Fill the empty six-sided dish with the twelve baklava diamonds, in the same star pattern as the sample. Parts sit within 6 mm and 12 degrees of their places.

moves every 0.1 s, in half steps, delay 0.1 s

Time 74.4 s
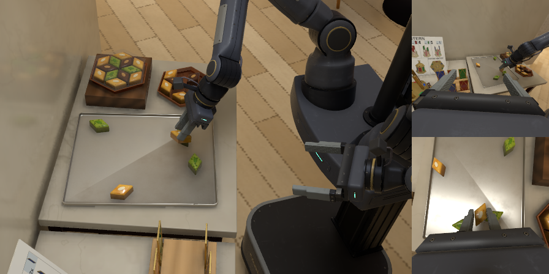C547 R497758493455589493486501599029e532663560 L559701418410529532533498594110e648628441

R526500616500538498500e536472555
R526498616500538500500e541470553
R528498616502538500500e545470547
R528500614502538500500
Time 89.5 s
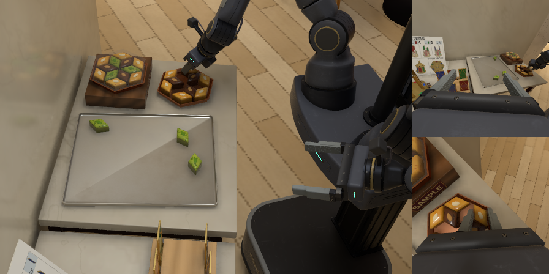C547 R501770574461587531564500577039e552655591 L559701418410529532533498595110e648628441

hold
hold
R502482498
R500462496500498500504
R491438487500490500500e543462491
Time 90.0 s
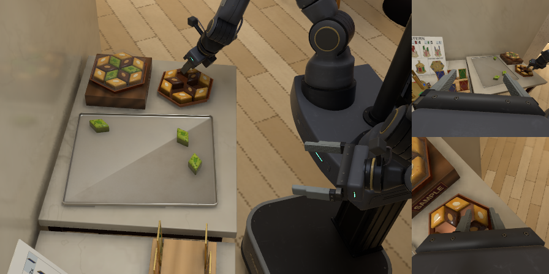C547 R500768574461587531563500577040e553654590 L559701418410529532533498595110e648629441

R480426477500480498500e547460489
R457434457500476498500
R438452436500474500500
R425476423498472500500
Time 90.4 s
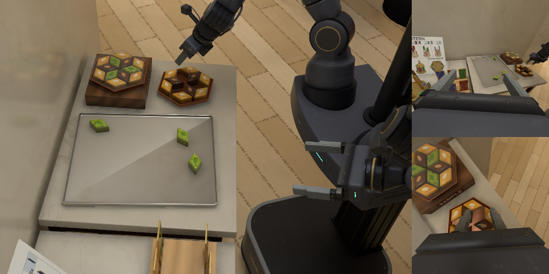C547 R494754567458587526552500585044e560647588 L559701418410529532533498595110e648628441

R423492421498472498500
R423498421500472498500
R421498418500470500500
R423498419498470500500e441546484
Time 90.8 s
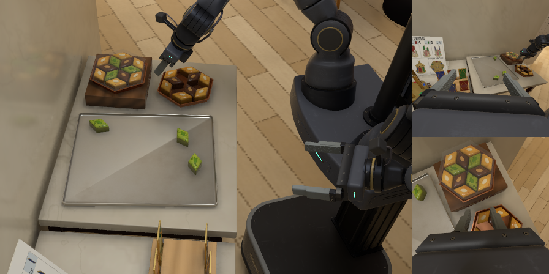C547 R477753551455588517534499594044e550652585 L559701418410529532533498595110e648629441

R423498421498472500500e443550480
R423498421500472500500e444552474
R423498419500472500500
R423496419500472500500
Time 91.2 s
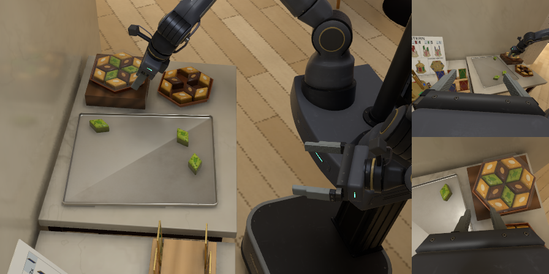C547 R461752534454588507513500599044e538662580 L559701418410529532533498595110e648629441

R425498421500472500500
R425504421500472500500
R429512425498472500500
R440524438500476500500
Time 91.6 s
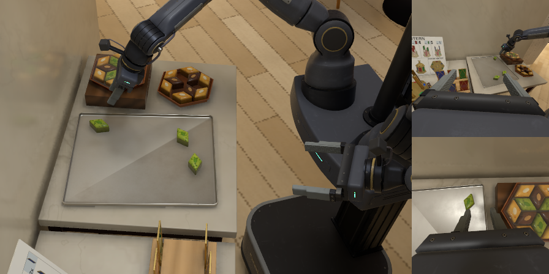C547 R445753517454589497493500600044e527674571 L559701418410529532533498595110e648628441

R457534455500480500500
R476536474500486500500
R489530489500490502500
R498514498
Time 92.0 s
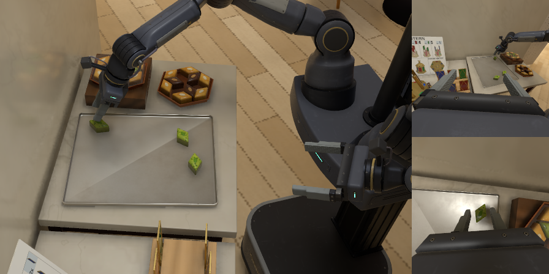C547 R436760509456589491481500598044e521686562 L559701418410529532533498595110e648628441

hold
R502498500
hold
R502500500
R502508500
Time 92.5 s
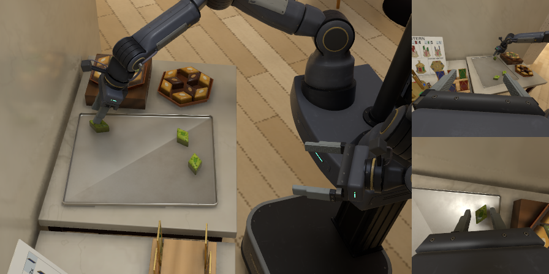C547 R436762508455589491479500598044e520688562 L559701418410529532533498595110e648628441

R502520502500500500497
R502528502
R502528502
R502522500
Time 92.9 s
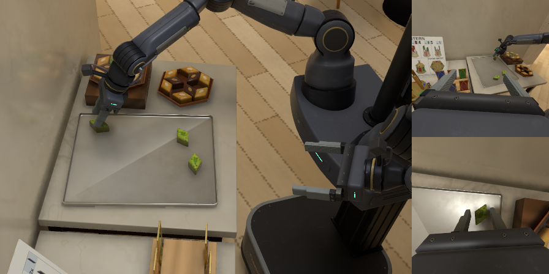C547 R436766508455589491479500598044e520690562 L559701418410529532533498595110e648628441

R502512500
R502504500498500500497
hold
R502500500500500500497
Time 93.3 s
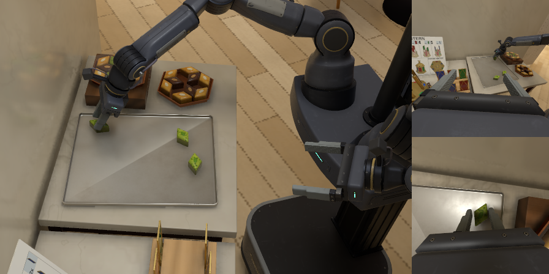C547 R436769508455589490479500598038e519691562 L559701418410529532533498595110e648628441

hold
R502498500500500500497
hold
R502498502500500500497
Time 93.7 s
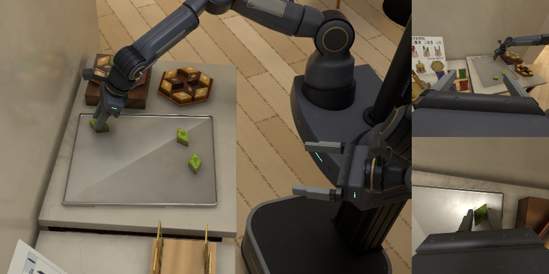C547 R436769508455589490479500598032e519692562 L559701418410529532533498595110e648628441

hold
hold
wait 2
R502482500500500500497
R506464502500500500496
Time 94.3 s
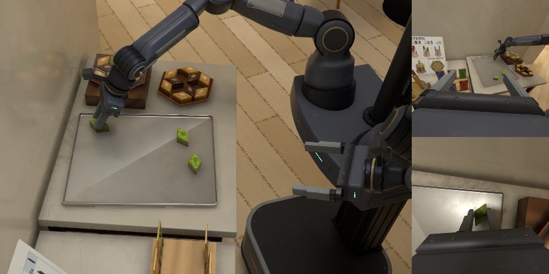C547 R436769508456589490479500598030e519692562 L559701418410529532533498595110e648628441

R523446514500498500508
R546444531500496500500
R569458549500496500508
R584478556500494500500
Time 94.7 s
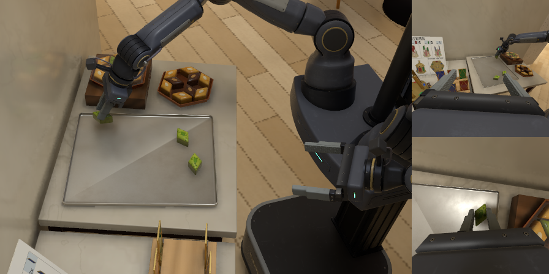C547 R441760511456589490478500598027e522684567 L559701418410529532533498594110e648628441

R590492558500494500500
R592496560500494498500
R592500560500494498500
R594500561e560456556
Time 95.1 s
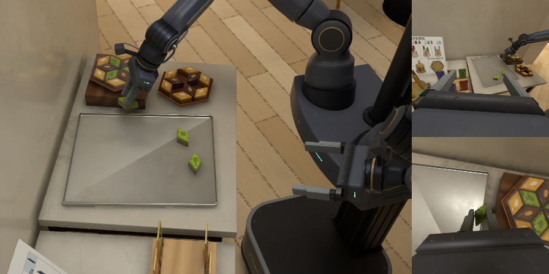C547 R458757523456589488474500597027e533671581 L559701418410529532533498595110e648628441

R594500561500496500500
R592498560500494500500
R592500562500494498500
R592500560500494498500
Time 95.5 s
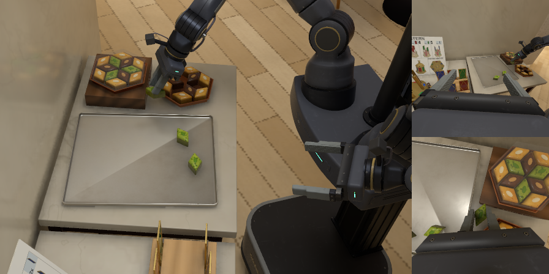C547 R478757536456589487471500596027e547661592 L559701418410529532533498594110e648629441

R592500558500494500500
R588500558500494500500
R577502549
R565506543500496498500
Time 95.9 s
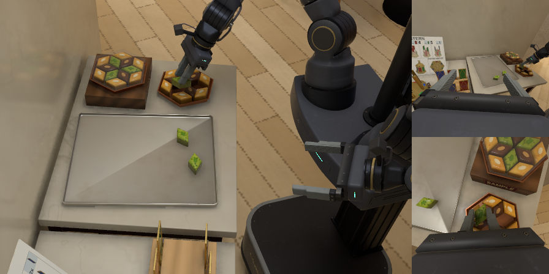C547 R496757548457589485467500594027e563651595 L559701418410529532533498595110e648629441

R544510529e530488506
R527512518500498500500
R513508509
R506502502
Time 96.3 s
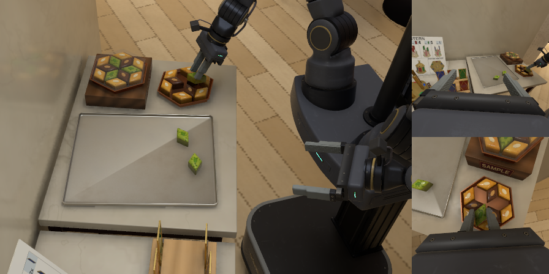C547 R506759555458589484465500594027e570647596 L559701418410529532533498595110e648629441

hold
hold
R500504500
R502510498
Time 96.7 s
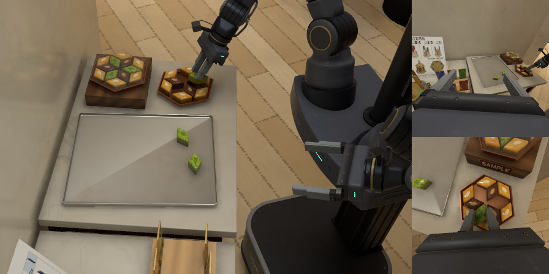C547 R507760555458589484465500593027e570647596 L559701418410529532533498595110e648629441

R502516498
R502518500
R502522500
R500520502
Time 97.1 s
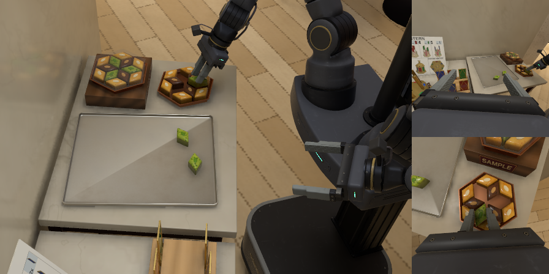C547 R507764555458589484465500593027e567650598 L559701418410529532533498595110e648629441

R500518500
R502512500
R502508500
R502504500500500500510
